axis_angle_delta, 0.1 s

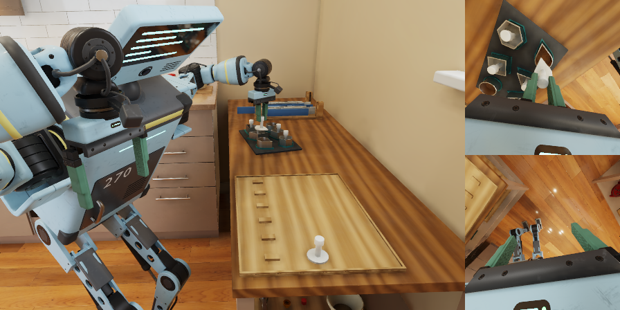R 378 -261 296, 0 0 -100, 0 -100 0, 110. L 229 635 140, 0 1 -100, -46 -89 -1, 20. Base. Camera 784 -570 549, -46 79 -40, 87 50 -2

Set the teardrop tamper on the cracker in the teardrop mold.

right position: 0.0 0.0 0.0
left position: 0.2 -0.1 -0.2; gripper: 1.1
base: 0.0 0.0 0.0
